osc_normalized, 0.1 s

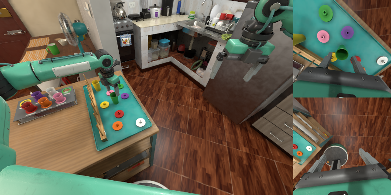R 521 -248 325, 0 0 -100, 0 -100 0, 110. L 605 274 105, 0 1 -100, -46 -89 -1, 65. Base. Camera 135 10 579, 68 9 -72, 13 -99 0

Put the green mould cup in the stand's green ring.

[0.000, 0.000, 0.000, 0.000, 0.000, 0.000, -1.00, -0.001, 0.005, -0.044, 0.000, 0.000, 0.000, -0.18, 0.000, 0.000, 0.000]
